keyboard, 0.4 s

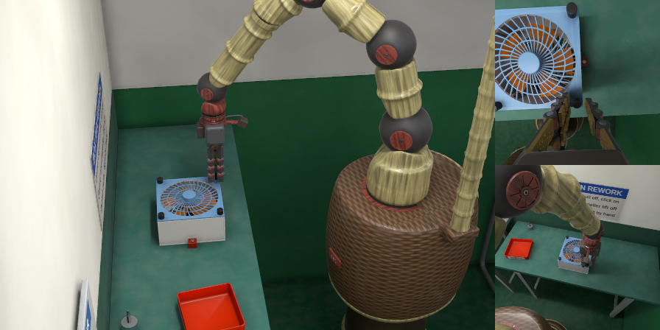R -92 1230 1670, 0 100 0, -11 0 99, 28. Base. Camera 1344, 0 59 81, 100 0 0

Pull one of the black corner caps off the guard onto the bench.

> f1 x22
